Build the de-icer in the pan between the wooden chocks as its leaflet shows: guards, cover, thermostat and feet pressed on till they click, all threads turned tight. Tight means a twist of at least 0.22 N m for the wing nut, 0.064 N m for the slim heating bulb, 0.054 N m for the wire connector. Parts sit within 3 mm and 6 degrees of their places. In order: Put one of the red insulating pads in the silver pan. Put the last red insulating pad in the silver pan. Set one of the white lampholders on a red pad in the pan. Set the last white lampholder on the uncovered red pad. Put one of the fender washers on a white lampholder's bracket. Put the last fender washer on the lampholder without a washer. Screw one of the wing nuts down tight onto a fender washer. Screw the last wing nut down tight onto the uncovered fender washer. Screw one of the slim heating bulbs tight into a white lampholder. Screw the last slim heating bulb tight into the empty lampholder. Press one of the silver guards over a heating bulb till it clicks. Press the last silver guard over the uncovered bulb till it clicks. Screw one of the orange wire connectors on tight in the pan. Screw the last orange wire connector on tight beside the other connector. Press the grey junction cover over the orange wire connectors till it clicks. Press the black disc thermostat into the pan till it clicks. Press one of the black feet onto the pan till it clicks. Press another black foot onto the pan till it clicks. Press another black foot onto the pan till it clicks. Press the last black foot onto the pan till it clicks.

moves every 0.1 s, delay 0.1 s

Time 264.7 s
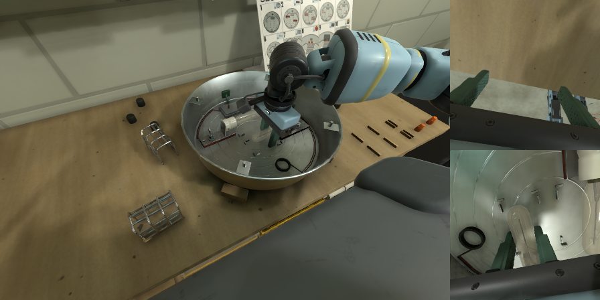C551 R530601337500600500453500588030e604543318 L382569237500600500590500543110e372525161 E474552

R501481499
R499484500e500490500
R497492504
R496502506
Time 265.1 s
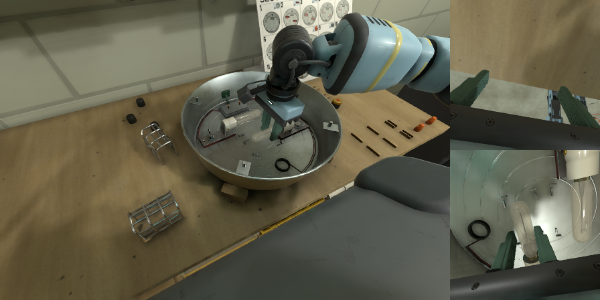C551 R529595338500600500453500588029e604540318 L382569237500600501590500543110e372525161 E474552

R498512504
R499516502
R499518502
R500516500
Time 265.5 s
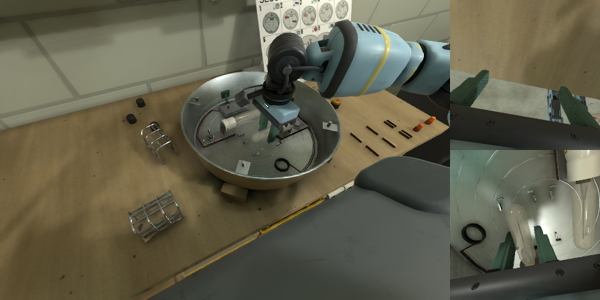C551 R528601339501600499453501588030e603542319 L382570237500600501590500543110e372525161 E474552

R503510497
R504501495
R502490496
R500483499
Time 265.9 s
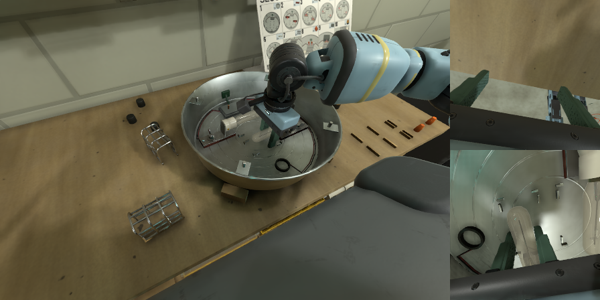C551 R530602338500600500453500588030e604543318 L382570237500600500590500543110e372525161 E474552

R498480502
R498484503
R499492502
hold
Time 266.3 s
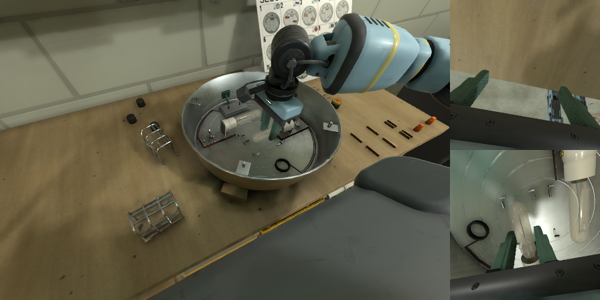C551 R529595338500600500453500588029e604540319 L382570237500600501590500543110e372525161 E474552

hold
hold
R501503498487500493500
R501505496474500486500
R500504496469500484500
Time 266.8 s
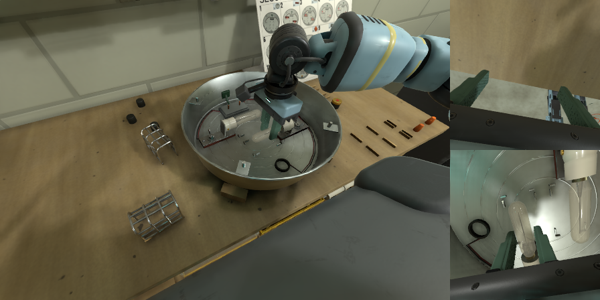C551 R529595338504600492454509588029e601541320 L382569237500600501590500543110e372525161 E474552

R500501497472499485496e460499515
R500499498483499491500
R500498500495500497496
hold
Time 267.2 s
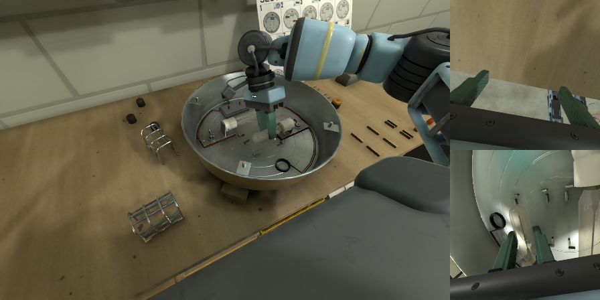C551 R529596337524586456459550576025e585541326 L382569237500600500590500543110e372525161 E474552

R501500501503500501496
R500501502517500509500
R500501503532501517500
R500501504539501520500
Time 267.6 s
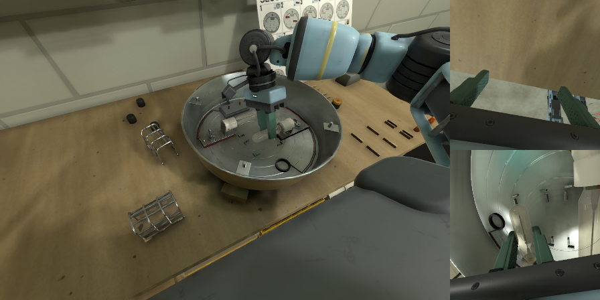C551 R529596337519592465457540581025e590540325 L382570237500600500590500543110e372525161 E474552

R500500505541500521500e551499472
R499498503533500518500e539498475
R499498501516500509500
hold
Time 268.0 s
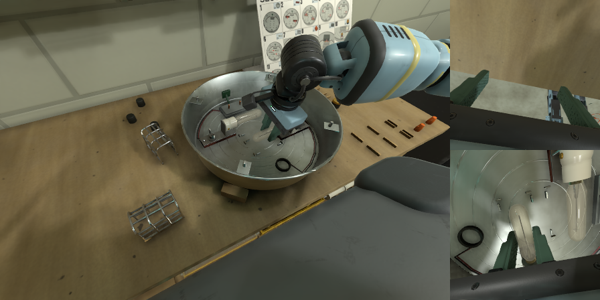C551 R529596339491598519454479586024e610539315 L382569237500600501590500543110e372525161 E474552

R500499500501500501500
hold
hold
R500499500501500500510
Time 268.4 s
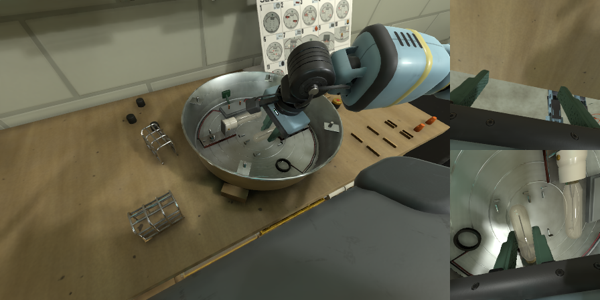C551 R529596338489597522454475585024e611539313 L382569237500600500590500543110e372525161 E474552

hold
hold
hold
R500497500496500498500
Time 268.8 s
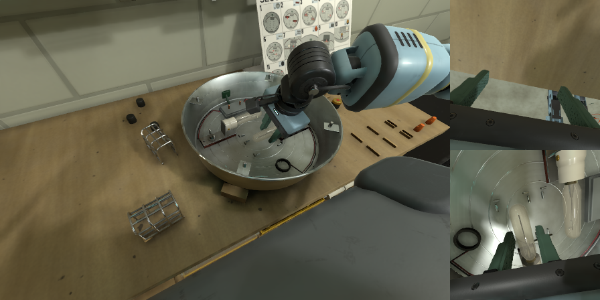C551 R529596338489597523454475585034e611539313 L382569237500600500590500543110e372525161 E474552

R501492499488501494500
R501486498485501492500
R500480499486500493500
R490479499490494495534
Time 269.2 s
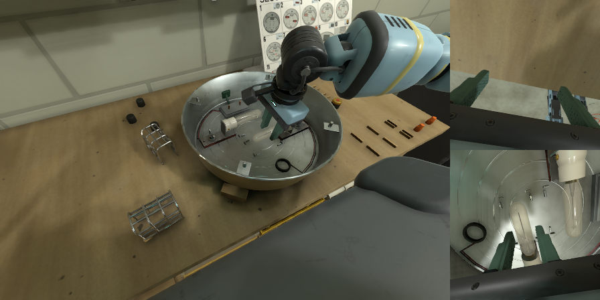C551 R529592338496600509454490588034e607537316 L382569237500600500590500543110e372525161 E474552

R473484497496485497500
R460488496499476499500e464489517
R454488496500469500500
R453487496501466500500
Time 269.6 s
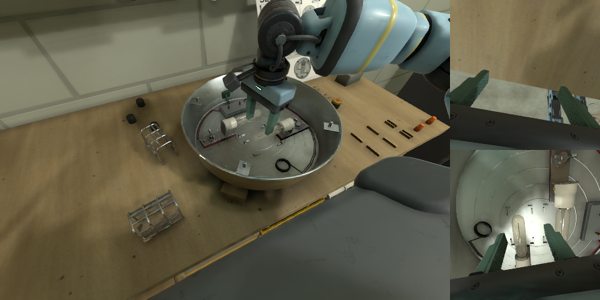C551 R519585337500600499436501577067e594533323 L382569237500600500590500543110e372525161 E474552

R453488496500465500500
R453489496500465500500
R453489496501466500500
R453490495501466500500
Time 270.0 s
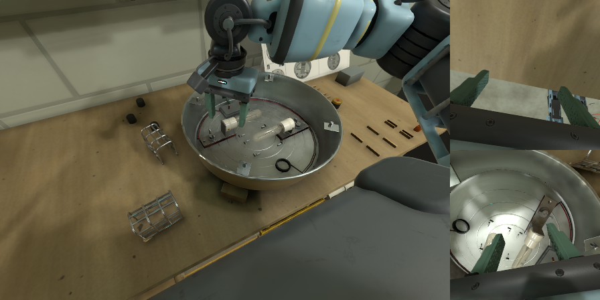C551 R498579335500600499406501533068e574530328 L382569237500600500590500543110e372525161 E474552

R453492495500465500500
R453495496500465500500
R454496496500465501500e455495495
R455500496500466501500
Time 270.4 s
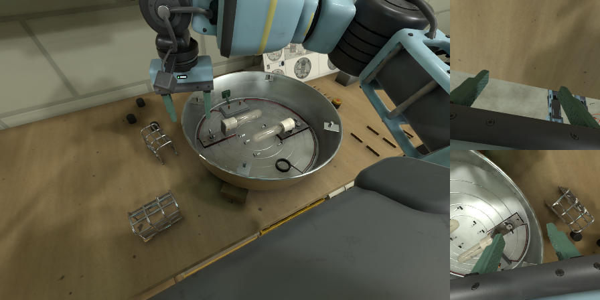C551 R477576334501600500402501480068e553529329 L382569237500600500590500543110e372525161 E474552

R457508496501469501500
R464519497501476500500
R475526499500486500500
R486523500500493501500
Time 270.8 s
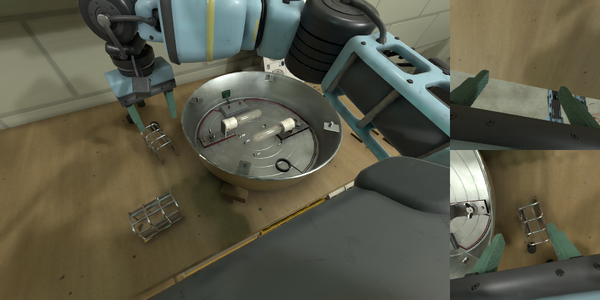C551 R457581332501600500423500437068e532532324 L382569237500600500590500543110e372525161 E474552

R495511500
hold
R500500500
hold
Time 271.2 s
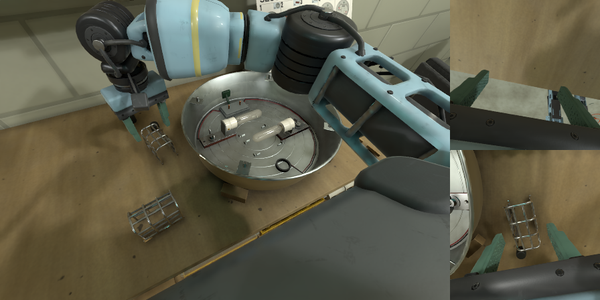C551 R454585332500600500425500434068e531533324 L382569237500600500590500543110e372525161 E474552

R501506500
R502515500500501500500
R502522500
R502524501
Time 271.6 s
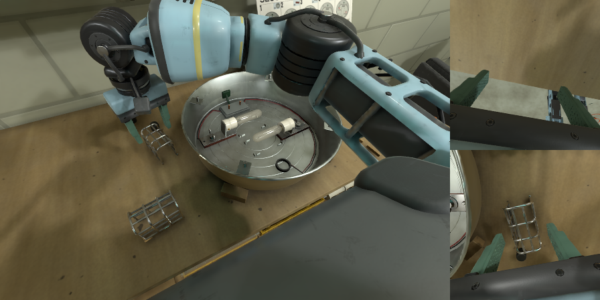C551 R455588332500600500425500434068e532535324 L382569237500600500590500543110e372525161 E474552

R501521501
R500517500
R499512500
R500508500
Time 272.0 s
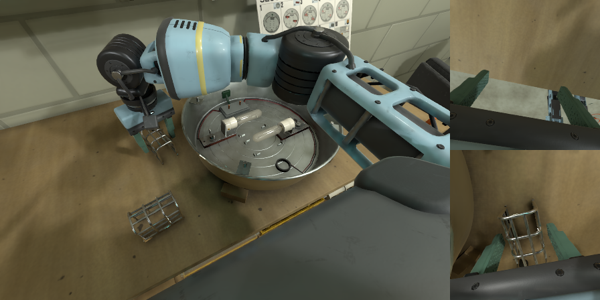C551 R455597332500600500424500434068e532540325 L382569237500600500590500543110e372525161 E474552

R500504500
R500502500
R500501500500500500460
R500501500500500500460
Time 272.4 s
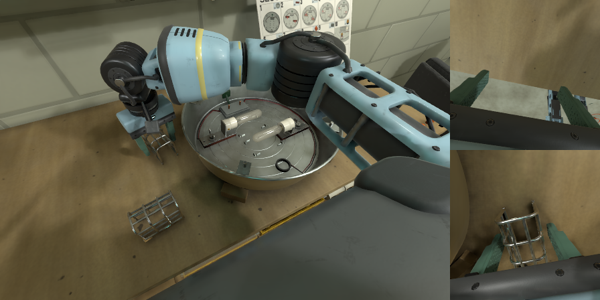C551 R455600332500600500424500434067e532541325 L382569237500600500590500543110e372525161 E474552

R500500500500500500460
R500500500500500500490
R500500500500500500490
R500500500500500500490
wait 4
R503480499
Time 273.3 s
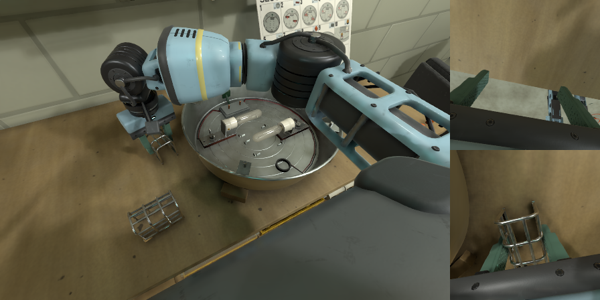C551 R455600332500600500424500434049e532541325 L382569237500600500590500543110e372525161 E474552

R507460497
R511448495501498500500
R514446494500495500500
R517448493500493499500
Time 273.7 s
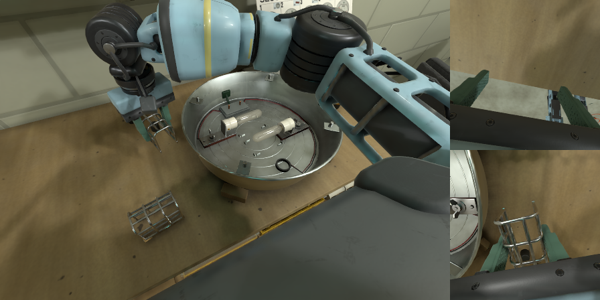C551 R459582330500600501426500433049e535534325 L382569237500600500590500543110e372525161 E474552

R523456492500489499500
R536476491500481500500
R549495491499474500500
R556505497499469499500
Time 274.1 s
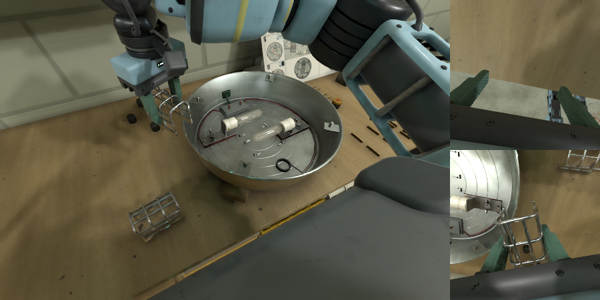C551 R472567327499600501444500417049e546525327 L382569237500600501590500543110e372525161 E474552

R558508505500466499500e556509504
R556510515500464499500e555509501
R553509525500464499500
R547509535500466499500
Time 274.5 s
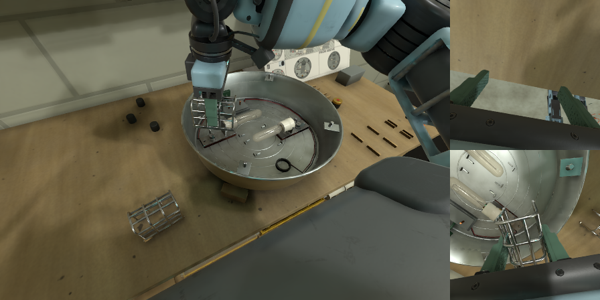C551 R497570330500600500493500400049e570529329 L382569237500600501590500543110e372525161 E474552

R542509541500468499500
R535510545500471499500
R527515544500476499500
R517528530501486500500
